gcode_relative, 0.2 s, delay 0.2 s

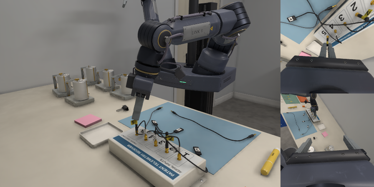R 388 -204 471, 68 43 -59, 71 -58 40, 110. L 693 194 106, 14 -22 -97, 83 56 -1, 6. Camera 1085 553 346, -72 -62 -32, -65 76 -4

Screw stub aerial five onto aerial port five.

T2 G91 G1 X0.3 Y0.5 Z-0.1 A0.3 B-0.2 C1.7 S14.1
